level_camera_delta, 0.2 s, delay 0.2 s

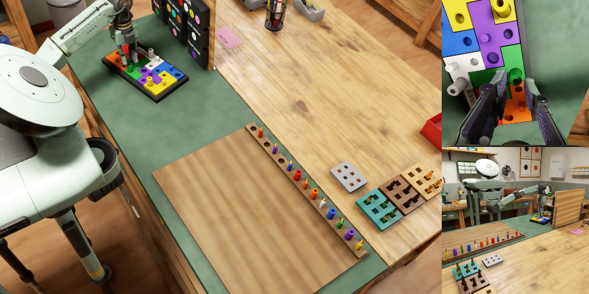R -291 1084 1190, 0 100 0, -79 0 -62, 25. Base. Camera 2079, 3 81 59, 100 -4 0

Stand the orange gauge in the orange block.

R583482432500499500500 B500500500
